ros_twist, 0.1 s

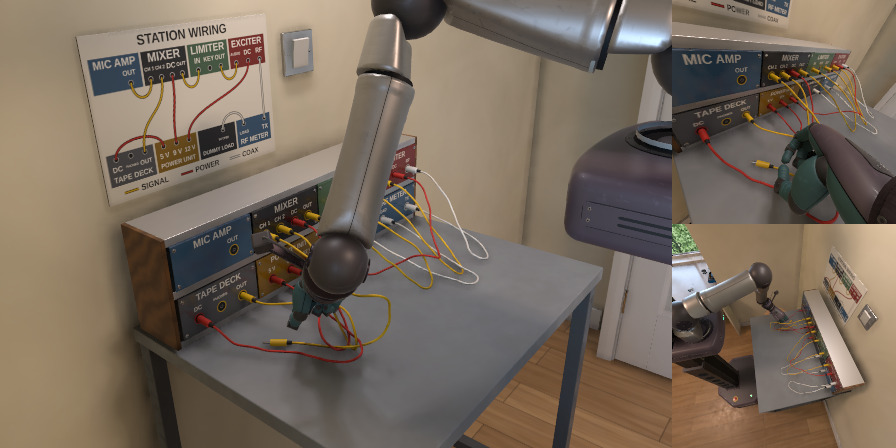R 516 224 67, 39 16 -91, 49 -87 6, 0, tips 18 38 106, 19 56 107, 6 44 74, -10 40 66, -21 39 60. Base. Camera -76 785 594, 61 -68 -41, -76 -65 -3

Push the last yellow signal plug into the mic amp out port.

twist: {linear: {x: 0.036, y: -0.039, z: -0.118}, angular: {x: 0.14, y: 0.01, z: 0.34}}
gripper: {position: 0.000}
thumb: {thumb_x: 0.000, thumb_y: 0.000, thumb_z: 0.000}
index: {index_x: 0.000, index_y: 0.000, index_z: 0.000}
middle: {middle_x: 0.000, middle_y: 0.000, middle_z: 0.000}
ring: {ring_x: 0.000, ring_y: 0.000, ring_z: 0.000}
little: {little_x: 0.000, little_y: 0.000, little_z: 0.000}
cmd_vel: {linear: {x: 0.000, y: 0.000}, angular: {z: 0.00}}
